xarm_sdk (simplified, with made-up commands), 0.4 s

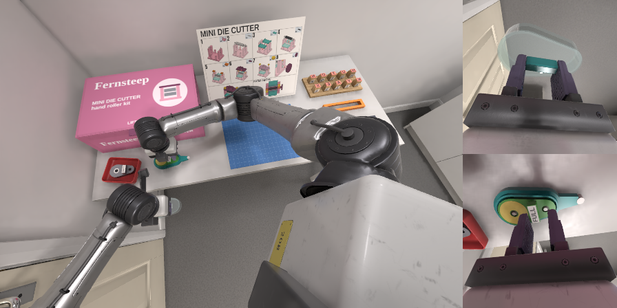R 507 -174 59, 2 1 -100, -85 -53 -2, 25. L 409 4 95, 0 0 -100, -85 -53 0, 39. Base. Camera 185 -51 676, 16 -34 -93, -91 -42 0
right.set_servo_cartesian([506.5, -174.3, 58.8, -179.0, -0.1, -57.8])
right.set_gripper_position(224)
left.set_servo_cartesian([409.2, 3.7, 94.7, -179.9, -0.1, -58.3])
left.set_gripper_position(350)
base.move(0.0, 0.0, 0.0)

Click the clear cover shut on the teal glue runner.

right.set_servo_cartesian([426.4, -217.0, 62.4, -173.7, 0.0, -57.8])
right.set_gripper_position(377)
left.set_servo_cartesian([459.9, -79.5, 93.2, -176.3, 0.1, -58.3])
left.set_gripper_position(0)
base.move(0.2, 0.0, 0.0)
